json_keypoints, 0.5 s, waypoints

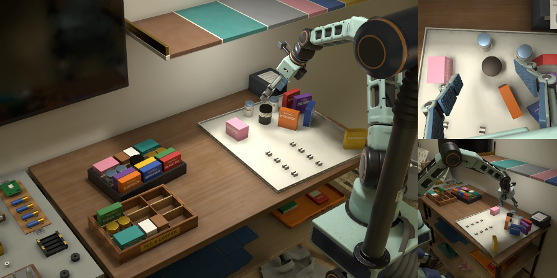R 666 -199 151, 46 11 -88, 28 -96 3, 96. Base. Camera -628 1072 1163, 66 -50 -56, -59 -81 3
{"arm": {"points": [611.1, -211.7, 256.8, 649.4, -143.0, 149.1, 682.2, -254.6, 152.4]}, "base": [0.0, 0.0, 0.000]}

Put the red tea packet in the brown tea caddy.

{"arm": {"points": [641.2, -348.4, 238.1, 698.7, -289.0, 133.4, 703.7, -405.3, 134.9]}}
